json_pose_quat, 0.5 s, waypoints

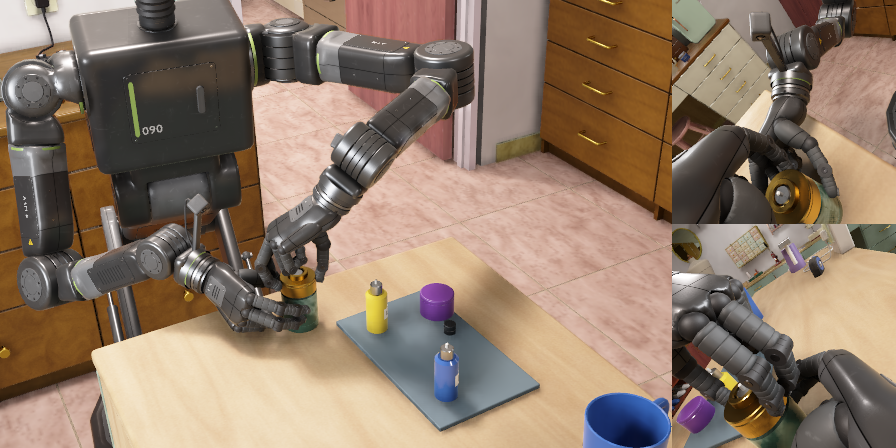R 509 93 39, 16 92 -35, 99 -17 0, 48, tips 15 12 124, 24 75 125, 6 75 124, -10 43 56, -22 42 51. L 506 97 84, 0 0 -100, 19 98 0, 46, tips 15 -15 124, 24 -76 125, 6 -76 125, -10 -43 56, -22 -42 51. Camera 1627 -186 841, -83 26 -50, 32 95 -4
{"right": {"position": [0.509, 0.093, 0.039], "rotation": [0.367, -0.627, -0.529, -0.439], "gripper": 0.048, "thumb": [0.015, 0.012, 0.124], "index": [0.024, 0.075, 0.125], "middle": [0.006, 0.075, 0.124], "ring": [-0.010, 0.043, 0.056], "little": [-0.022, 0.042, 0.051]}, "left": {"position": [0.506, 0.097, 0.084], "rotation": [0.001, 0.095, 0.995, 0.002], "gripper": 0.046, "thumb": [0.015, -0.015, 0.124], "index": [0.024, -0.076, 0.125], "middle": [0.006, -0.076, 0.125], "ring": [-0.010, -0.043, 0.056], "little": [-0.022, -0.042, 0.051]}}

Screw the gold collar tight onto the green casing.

{"right": {"position": [0.510, 0.093, 0.040], "rotation": [0.368, -0.627, -0.528, -0.439], "gripper": 0.034, "thumb": [0.018, 0.024, 0.123], "index": [0.023, 0.070, 0.125], "middle": [0.006, 0.070, 0.124], "little": [-0.021, 0.041, 0.051]}, "left": {"position": [0.504, 0.097, 0.082], "rotation": [0.000, 0.613, 0.790, 0.001], "gripper": 0.031, "thumb": [0.016, -0.036, 0.121], "index": [0.023, -0.067, 0.124], "middle": [0.006, -0.067, 0.123], "ring": [-0.011, -0.042, 0.056]}}
